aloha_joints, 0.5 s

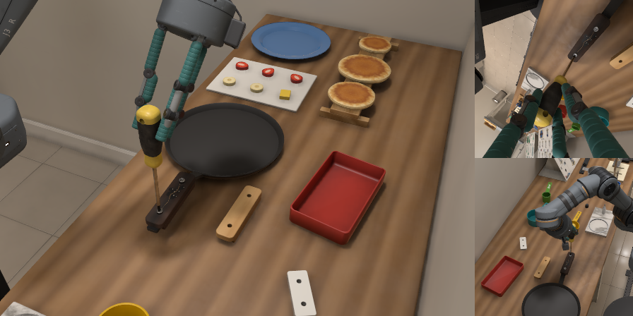R joints -5 -48 32 79 -62 129 22, 425 172 218, -11 -59 -80, 20 78 -60, 38. Torso joints 780. Camera 758 -301 647, -30 70 -65, 91 40 1
[-0.094, -0.846, 0.552, 1.380, -1.078, 2.255, 0.390, 0.30, 0.780]

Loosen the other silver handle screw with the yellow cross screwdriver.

[-0.067, -0.951, 0.515, 1.465, -1.056, 2.143, 0.399, 0.24, 0.780]
